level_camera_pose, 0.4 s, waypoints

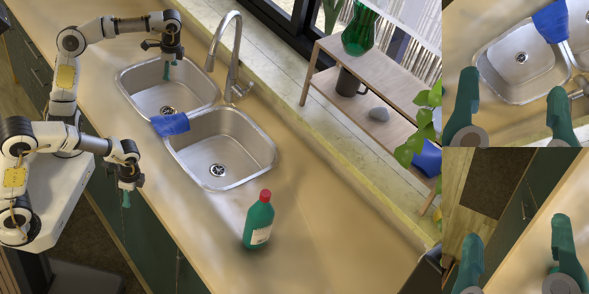R -177 1340 1030, 1 100 0, 21 -1 98, 72. L -82 1157 1435, 0 100 0, 24 0 97, 72. Camera 2468, 6 73 68, 100 -8 0
R456835507501600500521499598072 L480789609500600500524500597072

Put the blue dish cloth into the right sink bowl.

R472836507521597510512488598072 L478807615500600500565500576072
